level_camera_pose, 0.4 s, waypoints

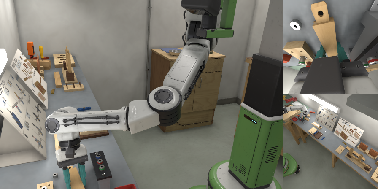R -201 603 652, 16 94 -30, 89 0 46, 39. Base. Camera 622, 1 38 92, 100 -4 0
R450651413516594470589500546039 B500500500

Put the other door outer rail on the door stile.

R449643414516594470589500546000
